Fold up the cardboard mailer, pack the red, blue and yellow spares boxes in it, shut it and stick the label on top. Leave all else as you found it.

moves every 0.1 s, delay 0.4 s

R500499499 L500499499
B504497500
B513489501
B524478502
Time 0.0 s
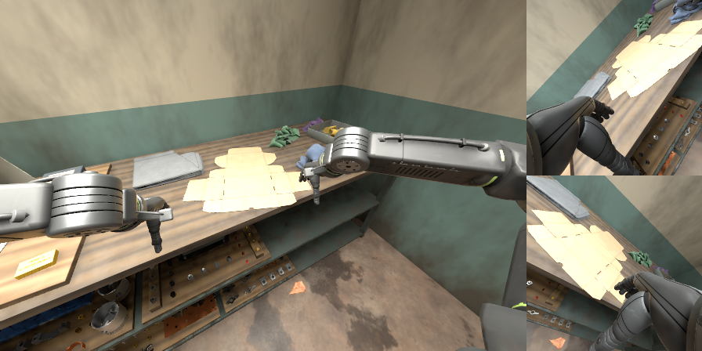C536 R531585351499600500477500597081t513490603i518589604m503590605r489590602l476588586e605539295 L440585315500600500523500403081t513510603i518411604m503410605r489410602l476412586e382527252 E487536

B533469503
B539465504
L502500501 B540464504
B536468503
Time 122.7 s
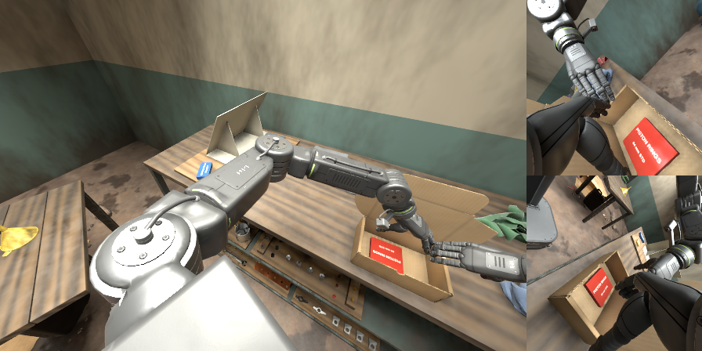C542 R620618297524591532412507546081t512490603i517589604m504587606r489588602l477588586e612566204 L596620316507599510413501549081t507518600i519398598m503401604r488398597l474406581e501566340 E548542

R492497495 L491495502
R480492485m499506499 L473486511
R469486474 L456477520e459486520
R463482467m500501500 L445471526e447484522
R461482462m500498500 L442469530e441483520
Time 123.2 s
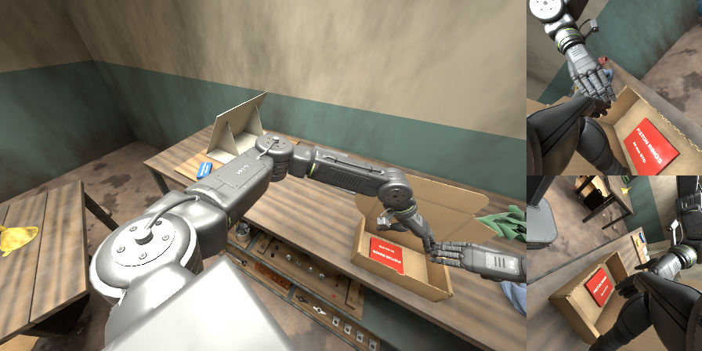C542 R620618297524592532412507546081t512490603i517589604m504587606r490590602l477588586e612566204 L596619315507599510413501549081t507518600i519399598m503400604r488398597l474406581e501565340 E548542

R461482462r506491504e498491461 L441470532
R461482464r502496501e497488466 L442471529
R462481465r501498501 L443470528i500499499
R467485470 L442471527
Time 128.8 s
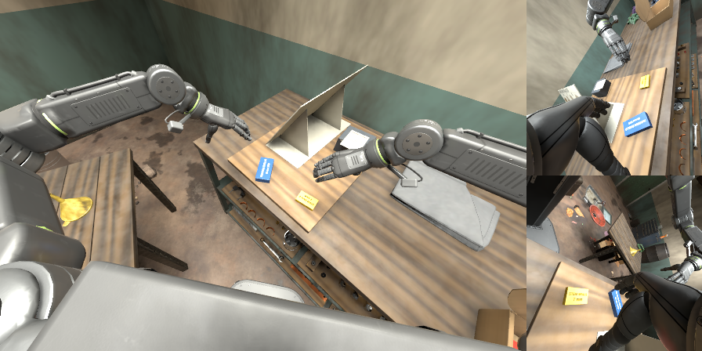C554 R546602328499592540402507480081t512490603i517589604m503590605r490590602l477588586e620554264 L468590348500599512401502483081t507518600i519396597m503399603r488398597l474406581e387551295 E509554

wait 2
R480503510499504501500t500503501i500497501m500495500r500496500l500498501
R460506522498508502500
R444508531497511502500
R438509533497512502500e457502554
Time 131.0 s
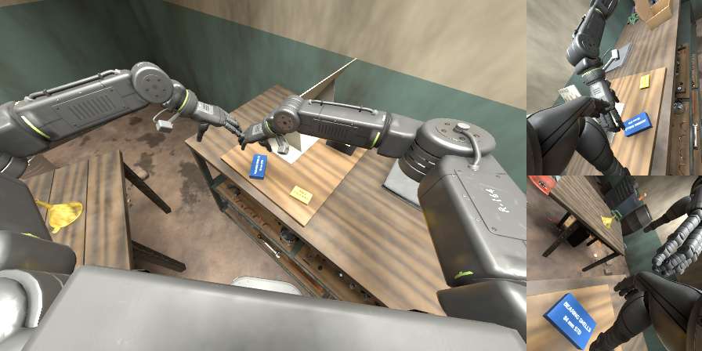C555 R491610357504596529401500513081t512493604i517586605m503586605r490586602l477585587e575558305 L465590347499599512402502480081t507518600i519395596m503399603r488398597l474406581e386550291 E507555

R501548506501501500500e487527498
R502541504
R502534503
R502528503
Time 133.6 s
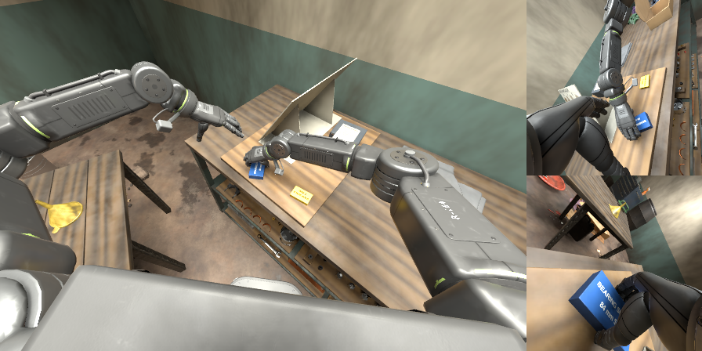C555 R491640362505595529401500515055t513503604i518570605m503571605r490576602l477576591e567574303 L465590347499599512402502480081t507518600i519394596m503399603r488398597l474406581e386550291 E507555

Rt501515500i500493500m500499500r500492500l499496499
Rt501523498i500489499m500496499
Rt501525498i500488499m500494499r500497499
Rt501525497i500487498m500492499r500497499l500498500
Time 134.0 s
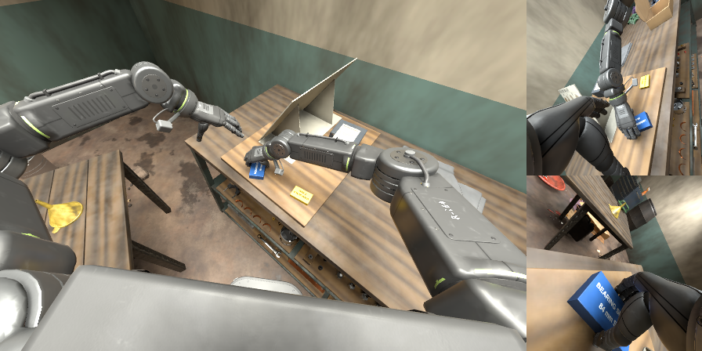C555 R491640362505595529401500515054t513502604i518569605m503568605r490570602l477569592e567574303 L465590347499599512402502480081t507518600i519394596m503399603r488398597l474406581e386550291 E507555

Ri500486498l500498500
hold
R501493498
R501483498
R501471497
R500463496
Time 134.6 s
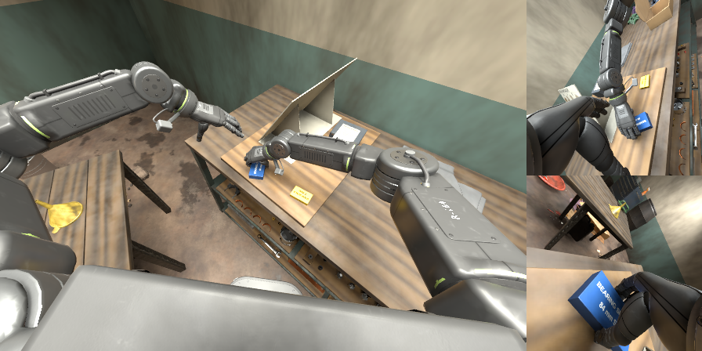C555 R491640362505595529401500515051t513505604i518568605m503568605r490569602l477565592e567574303 L465590347499599512402502480081t507518600i519394596m503399603r488398597l474406581e386550291 E507555

R500456494e510475503
R500453493e508473504
R500451492t499525497i499486498e508472503
R499450492e507472502
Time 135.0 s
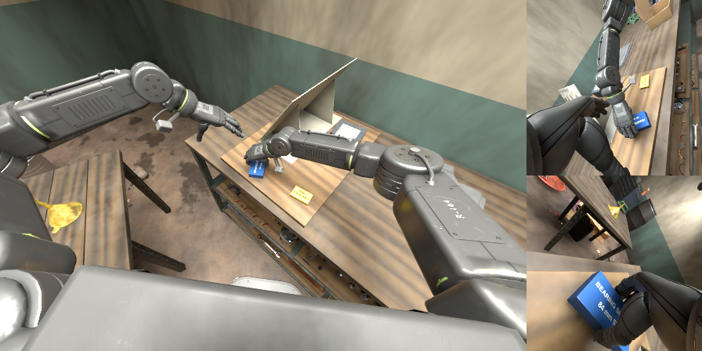C555 R492635362505595529401500515051t514505604i518568605m503568605r490568602l476564592e569572303 L465590347499599512402502480081t507518600i519394596m503399603r488398597l474406581e386550291 E507555

R500458492
R500474494
hold
R501496499
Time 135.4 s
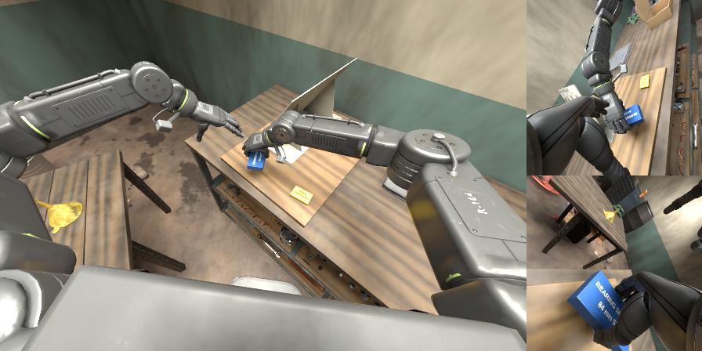C555 R491620360505595530401500515051t514505604i518568605m503568605r490568602l476564592e572563305 L465590347499599512402502480081t507518600i519394596m503399603r488398597l474406581e386550291 E507555

hold
hold
B499500499
B496500492
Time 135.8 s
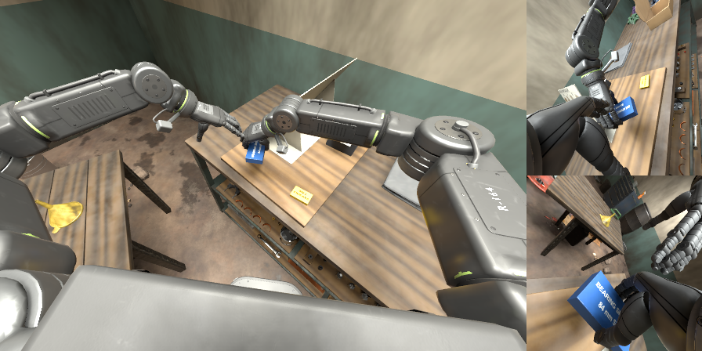C555 R491610359505595530401500515051t513505604i517568605m503568605r490568602l476564592e574557305 L465590347499599512402502480081t507518600i519394596m503399603r488398597l474406581e386550291 E507555

B488500478
B480501462
B472502449
Rt498525497 B467502439
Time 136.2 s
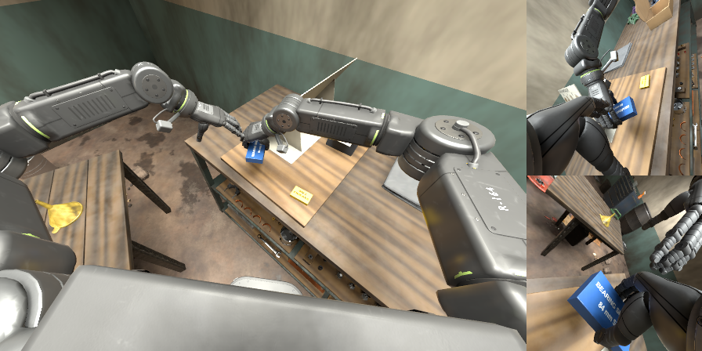C555 R491610359505595529401500515051t513505604i517568605m503568605r490568602l476564592e574557305 L465590347499599512402502480081t507518600i519394596m503399603r488398597l474406581e386550291 E507555

B463502433
B462503430
B463503431
B466502436
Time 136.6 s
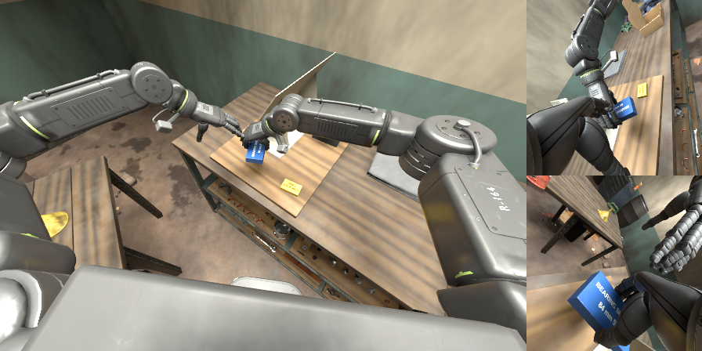C555 R491610358505595529401500515051t513505604i517568605m503568605r490568602l476564592e576557300 L465590347499599512402502480081t507518600i519394596m503399603r488398597l474406581e387550291 E507555

B470501445
B477501457
B485501472
B493500487
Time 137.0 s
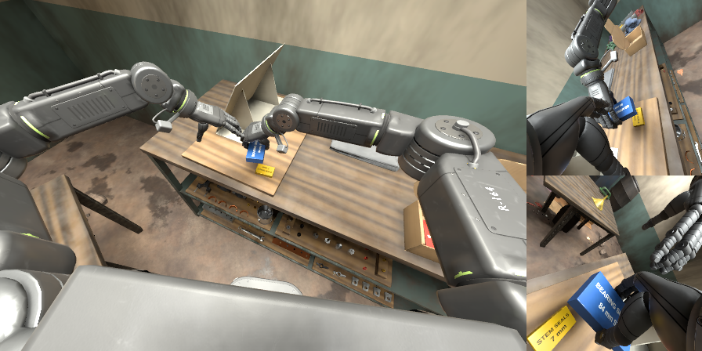C555 R491610359504595530401500515051t512505604i517568605m503568605r490569602l476564592e574557305 L465590347499599512402502480081t507518600i519394596m503399603r488398597l474406581e386550291 E507555

hold
hold
hold
hold
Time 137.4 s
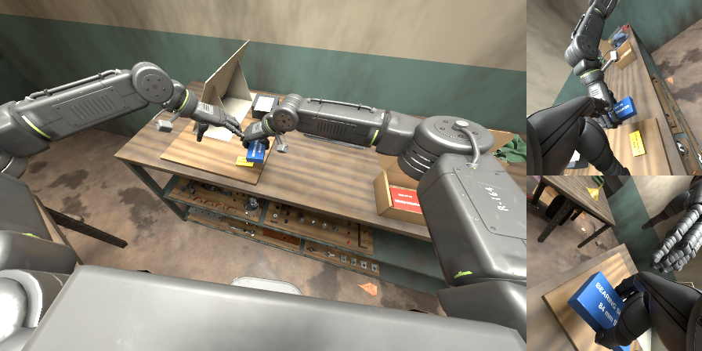C555 R491610360504595530401500515051t512505604i517568605m503568605r490569602l476564592e574558306 L465590348499599512402502480081t507518600i519394596m503399603r488398597l474406581e386551293 E507555

Rt501525497 E499499
E486498
E459495
E424492
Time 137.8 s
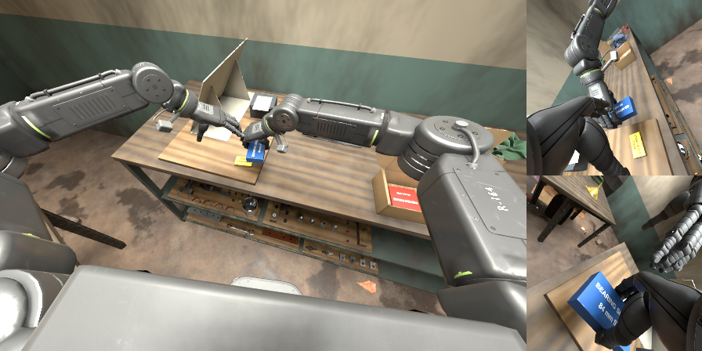C555 R491610359505596529401500515051t512505604i517568605m503568605r490569602l476564592e574557304 L465590347499599512402502480081t507518600i519394596m503399603r488398597l474406581e386550291 E507555

E393488
E374486
E369486
E378487
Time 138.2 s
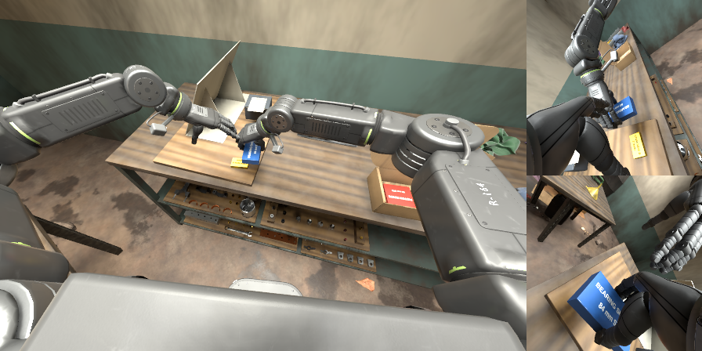C555 R484610358503595530400500509051t512505604i517568605m503568605r490569602l476564592e570558309 L459590345499599512403502475081t507518600i519394596m503399603r488398597l474406581e383551285 E504554

E402489
E437493
hold
hold
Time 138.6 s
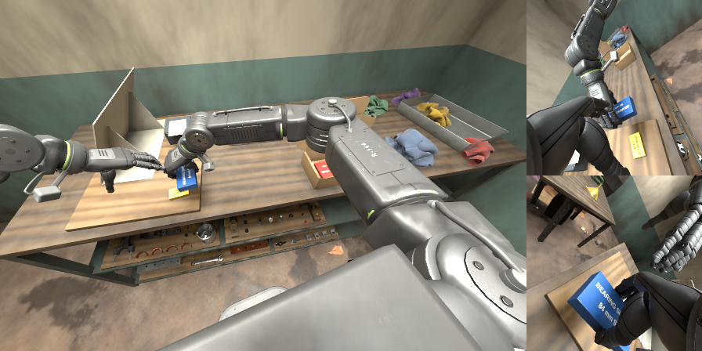C551 R426611336488595527408500461051t512505604i517568605m503568605r490569602l476564592e526558333 L410591312493599510427502432081t507518600i519394596m503399603r488398597l474406581e372551223 E475551

hold
hold
hold
hold
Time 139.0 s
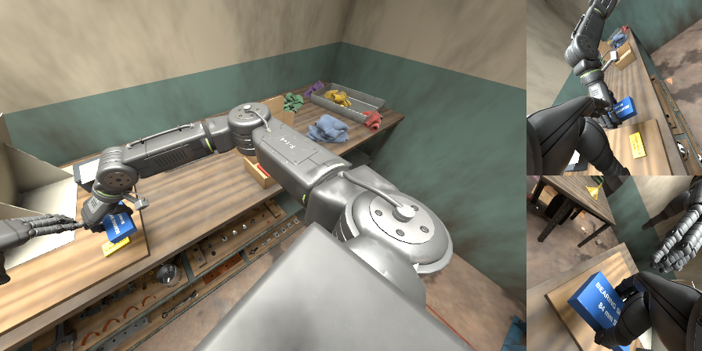C549 R396612306480595522427500432051t512505604i517568605m503568605r490569602l476564592e490559336 L389592278490599507454502411081t507518600i519394596m503399603r488398597l474406581e383552181 E456549

R519499513500508500500
R537500527500515500500
R550500537500521500500
R554500539500523500500
R553500539500523500500
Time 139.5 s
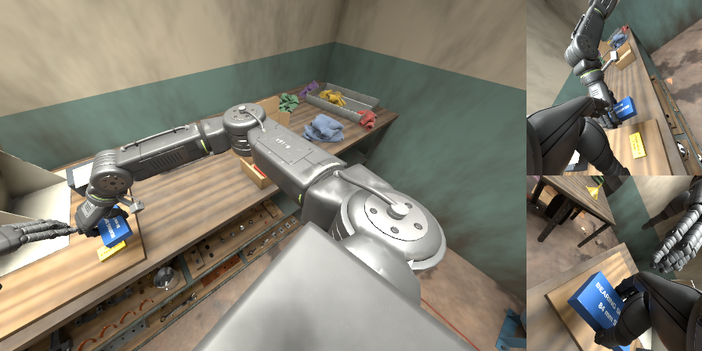C549 R395612304480595522427500431051t512505604i517568605m503568605r490569602l476564592e489559336 L388592277490599507455502411081t507518600i519394596m503399603r488398597l474406581e384552180 E455549

R552500538500524500500e552498516
R551500538500524500500e550499512
R550500537500524500500e550500509
R549500537499523500500e546501505
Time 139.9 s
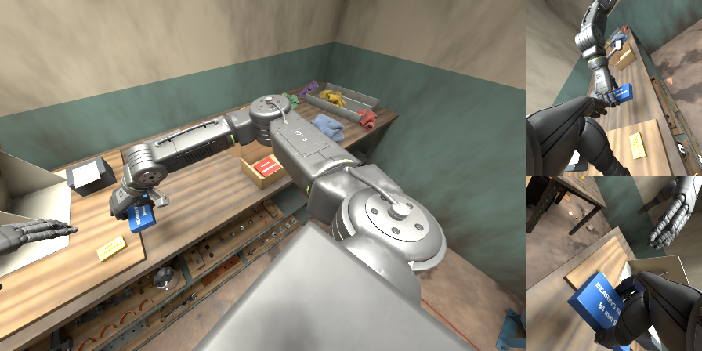C549 R411612317485595526413500450051t512505604i517568605m503568605r490569602l476564592e503558344 L388592277490599507455502411081t507518600i519394596m503399603r488398597l474406581e383552180 E455549

R549501536499524499500
R548501536500524499500
R548501536500524499500
R548500536500523499500
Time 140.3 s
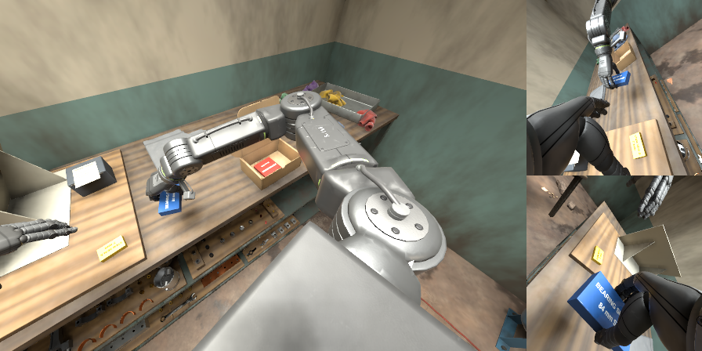C549 R428612330492595529403499476051t512505604i517568605m503568605r490569602l476564592e521558349 L388592277490599507455502411081t507518600i519394596m503399603r488398597l474406581e383552180 E455549

R548500536500524500500
R548500537500524500500
R548500536500524499500
R548500537500524499500
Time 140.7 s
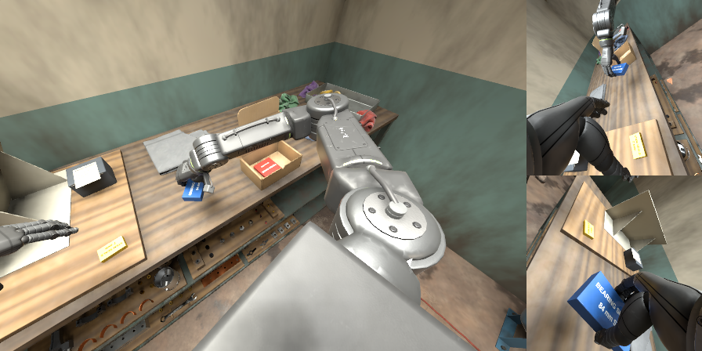C549 R444614342501596529400499504051t512505604i517568605m503568605r490569602l476564592e536559349 L388592277490599507455502411081t507518600i519394596m503399603r488398597l474406581e383552180 E455549

R549500537501524499500
R549500538501523500500
R550500538500523500500
R551500539500523500500
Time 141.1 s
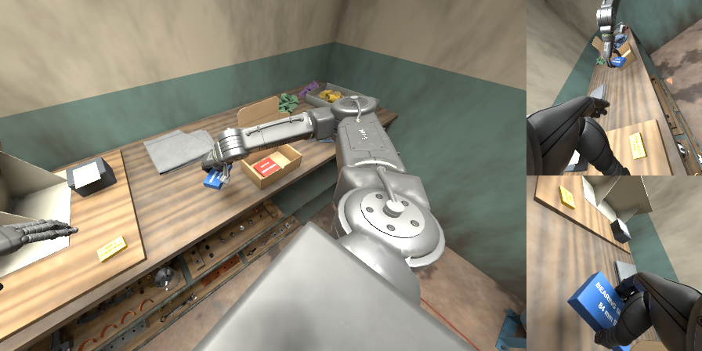C549 R462614357510596527406500534051t512505604i517568605m503568605r490569602l476564592e554559346 L388592277490599507455502411081t507518600i519394596m503399603r488398597l474406581e383552180 E455549

R552500539500524499500
R553500540500524499500
R550500538500522499500
R536499526501515500500
